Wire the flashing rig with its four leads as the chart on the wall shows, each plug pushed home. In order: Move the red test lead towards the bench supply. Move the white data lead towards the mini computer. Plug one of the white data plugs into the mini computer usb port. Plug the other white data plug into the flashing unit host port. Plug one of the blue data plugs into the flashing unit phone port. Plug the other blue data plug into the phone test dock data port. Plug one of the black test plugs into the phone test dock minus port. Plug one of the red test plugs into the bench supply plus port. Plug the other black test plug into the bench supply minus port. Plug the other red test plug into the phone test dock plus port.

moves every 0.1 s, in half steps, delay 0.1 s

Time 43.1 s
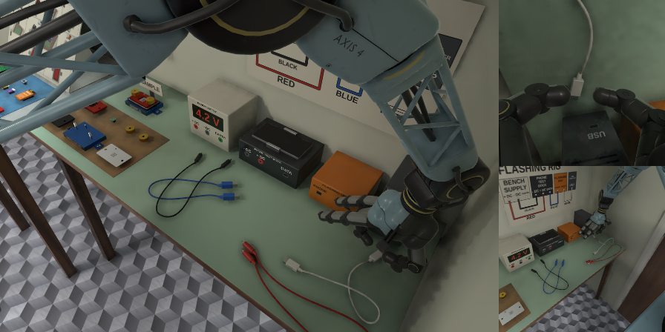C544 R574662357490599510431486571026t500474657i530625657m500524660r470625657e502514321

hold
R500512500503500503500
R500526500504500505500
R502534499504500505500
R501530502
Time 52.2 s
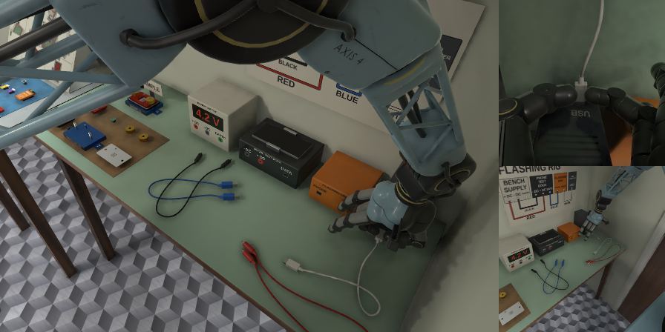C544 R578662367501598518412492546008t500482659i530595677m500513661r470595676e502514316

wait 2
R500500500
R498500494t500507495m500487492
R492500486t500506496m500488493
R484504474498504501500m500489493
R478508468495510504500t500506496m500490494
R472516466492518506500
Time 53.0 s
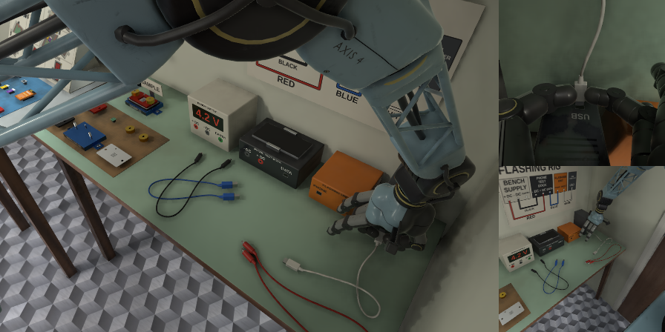C544 R577662364501598518412493547008t500482659i530595677m500513661r470595676e502512315

R471522469490520507500
R479526476492516506500t500506496m500491495e497502528
R491524489t500504497m500493496
R497516497t500501499m500498499
R499506498498500501500t500499500m500501500
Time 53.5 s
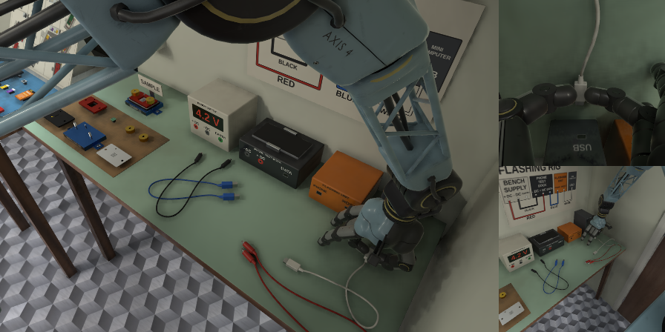C544 R571667358499599512419492558008t500482659i530595676m500513661r470595676e501512319

hold
Rt500499500m500502500
Rt500498500
Rt500496500i500501500m500504500r500502499
Rt500494500i500507497m500507500r500511495
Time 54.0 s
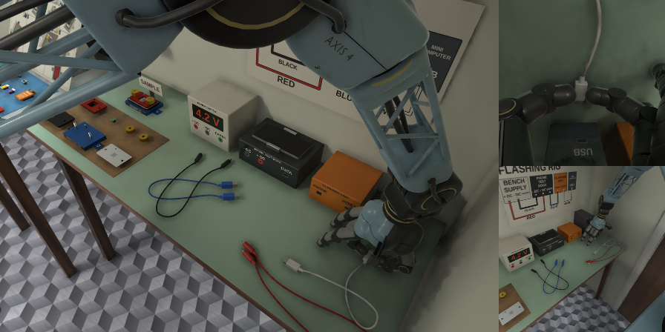C544 R571668357498599512419491559011t500481659i530596676m500514661r470595676e501513319

Rt500496500i500514492r500516491
Rt500498499i500523484r500521488
Ri500522484r500518488
Rr500513491
Rr500507494
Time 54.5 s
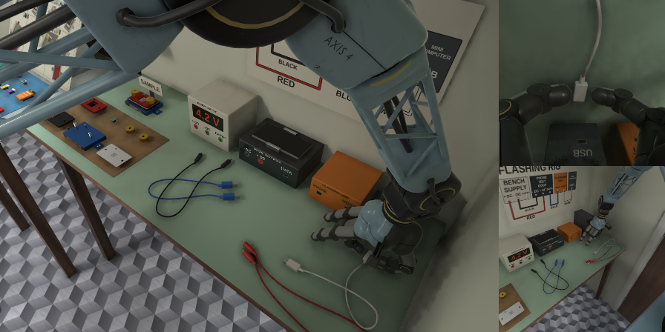C544 R571668357498599512419492559022t500476658i530617663m500521661r470617664e501513319

R497498497m500500499
R494498492496500502500i500501499r500503497
R489496485495500504500
R487496484493500505500
R490496487
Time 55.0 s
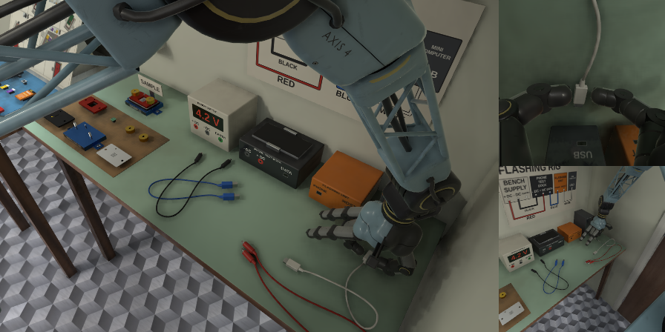C544 R570668356498599510419492559022t500476658i530624657m500521660r470624658e501512320

hold
R501500497498500501500
hold
hold
R498504501496512502500t500502500m500499500
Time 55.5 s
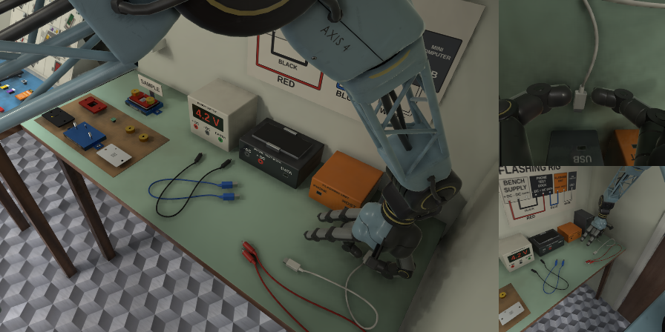C544 R569667354496600508420492559022t500476658i530624657m500521660r470624657e500511321

R499510503493522503500i500499501m500498499r500499501
R498512505494516502500t500501500i500501500m500499500r500501500
R499510503498506501500
R501506497t500502499i500497502m500497499r500497502
Rt500499500i500499500m500500501r500499500
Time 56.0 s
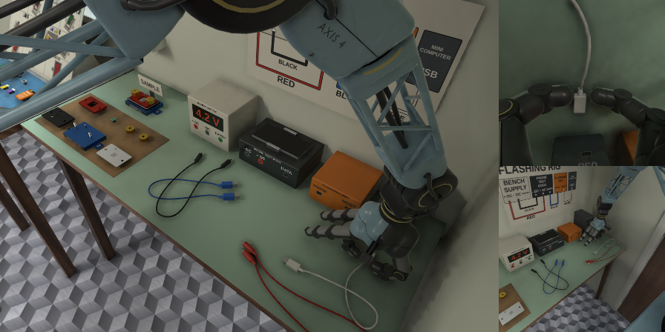C544 R568669354495600505426493567019t500477658i530625656m500520660r470625656e500513325

Rt500501499i500501499m500498499r500500499
Rt500502500i500500499m500496499r500499500
Rt500504499i500496503m500494498r500496503
Ri500493506m500495498r500494504
Rt500500501i500508493m500501502r500509492
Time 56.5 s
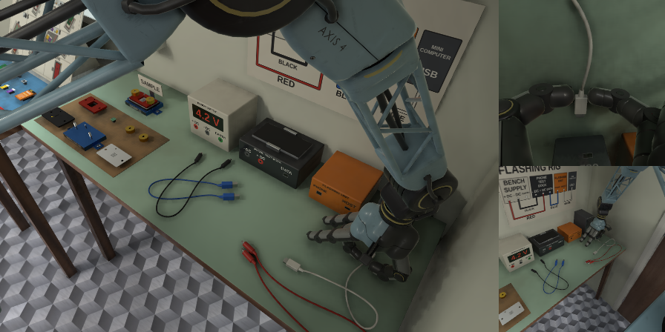C544 R569670354495600505426493567014t500479657i530616664m500516659r470615665e500513325

Rt500502501m500499502
Rt500503501m500498502
Rt500504501m500496501
Rt500505500m500495500
Rt500505500m500495500r500506495
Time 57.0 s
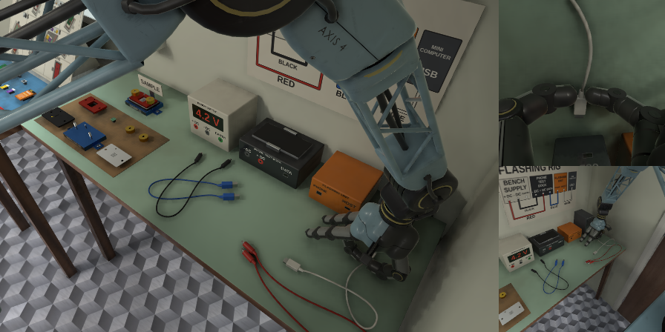C544 R569670354495600505426493567008t500483658i530624658m500513660r470619662e500513325

R498494501m500495500
R498488501t500501500m500495500
R500476500t500498500m500495500
R500472500t500501499m500497498
R500478500t500504498i500496503m500495496r500498502
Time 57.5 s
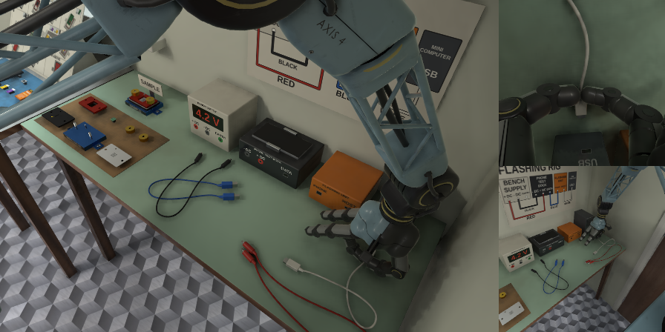C544 R568667354495600505426493567000t500486658i530624657m500508661r470624657e500512324

Rt500506497i500493506m500493495r500493506
Ri500493506r500490508
Ri500492506r500491507
Ri500492506r500492506
R501500502t500507497i500492506m500491494r500492505
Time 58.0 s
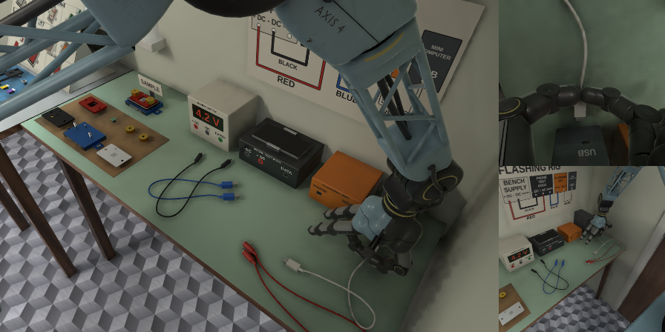C544 R568665354495600505426493567000t500486658i530617663m500507660r470616664e499510324

R505498507500496500500t500511494i500492505m500484489r500492505
R508494514502492499500t500515490i500492505m500477483r500493504
R513492525502488499500t500515490i500493504m500476483r500492505
R518490531502486499500i500492505r500492505
R517494530502490499500i500493504r500493504
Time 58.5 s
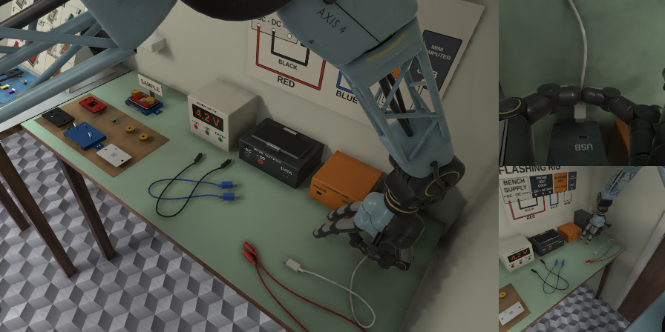C544 R570664357495600505423493563000t500487658i530605671m500507660r470605671e499511324

R516496521t500515490i500494503
hold
hold
Rt500516490i500497501r500498501
R500500500
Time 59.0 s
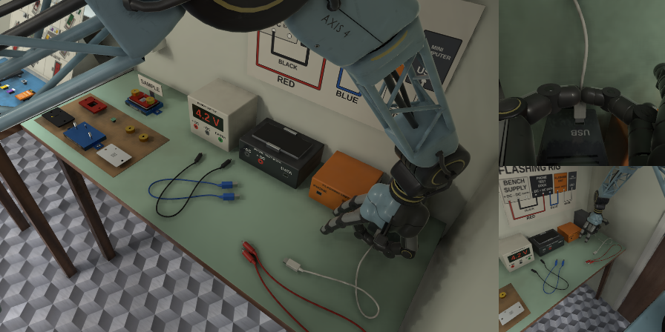C544 R573663362495600506420492560000t500487658i530598675m500507661r470598675e500513326

R501500502
R502502504
R502504504498500501500
R502504506
R502502506
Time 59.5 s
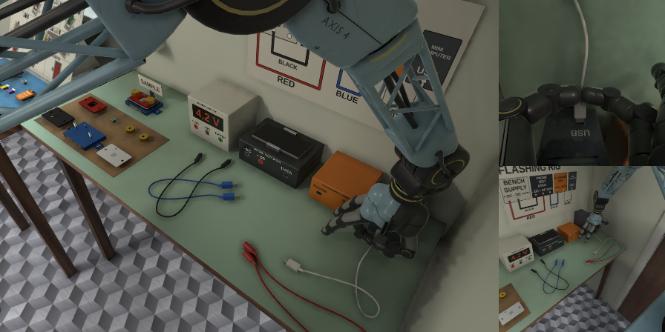C544 R573663362495600506420492560000t500487658i530595676m500508661r470597676e500514326

R505498507
R505498507
R505500507
R505500507
R505498507501500497500
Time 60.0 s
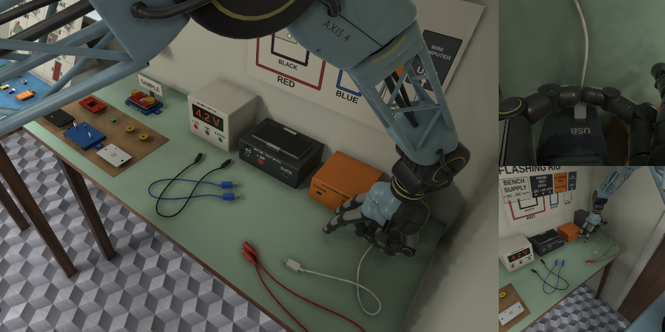C544 R574664363495600505420493560000t500488658i530595676m500508661r470597676e501515327

R506500508
hold
hold
hold
hold
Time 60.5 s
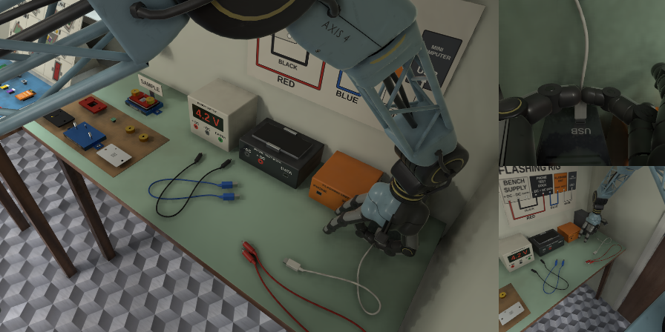C544 R575664364496600506420493560000t500488658i530595676m500508661r470597676e501515327

hold
R499498498t500513492i500499500m500479486r500499500
R492498492500498500500t500511493m500482488
R480500485501496502500t500510494m500484490r500499500
R468502481500494504500t500509495m500486492r500498500
R454500489501488506500t500508495m500487492
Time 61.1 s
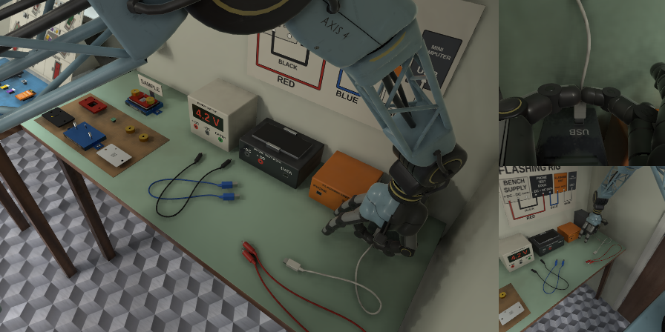C544 R573664363496600506419493559000t500487658i530594676m500508661r470596676e500513326

R442500501500482509500t500507496m500488493r500499500
R435500506498478510500
R435500506498478510500m500489494
R433500507498478512500e490484507
R437502505498478512500t500506496
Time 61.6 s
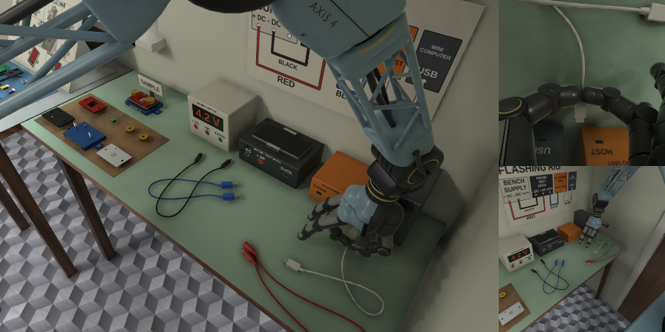C544 R558664362488599504412488546000t500487659i530594676m500508661r470594676e498509325

R452510505499482507500i500501500m500490494
R467520505498488505500
R484524503
R494522502r500501500
Rt500502497i500507496m500496496r500508496
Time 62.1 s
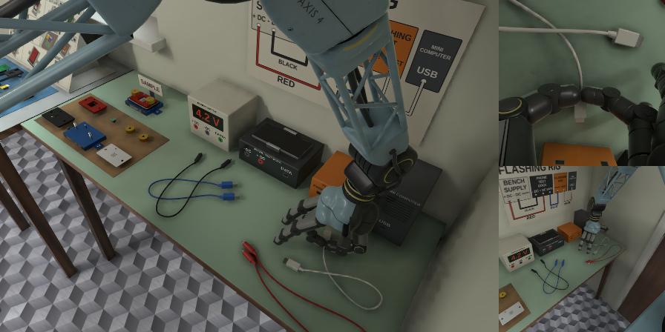C544 R547668363482598501407483534000t500487659i530595676m500508661r470594676e498508326

R500504500t500495499i500517491m500505498r500517491
Rt500491500i500523487m500512499r500521488
Rt500490500i500520487m500513500r500517489
Ri500515489r500514489
Ri500509492r500511491
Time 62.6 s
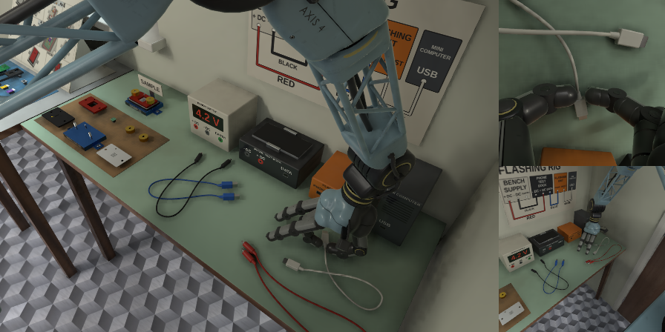C544 R547669363482598501408483534012t500481658i530616664m500516660r470614665e498510327

Rt500497500r500507494
hold
R500490500t500498501i500501499r500501499
R500480500
R500464500t500500501
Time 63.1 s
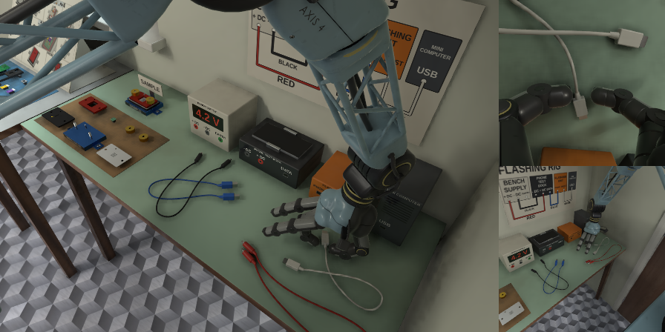C544 R547669363482598501408483534021t500476657i530624657m500521660r470624657e498509327

R497456499t500501500
R500458500
R500470500
R500484500
hold
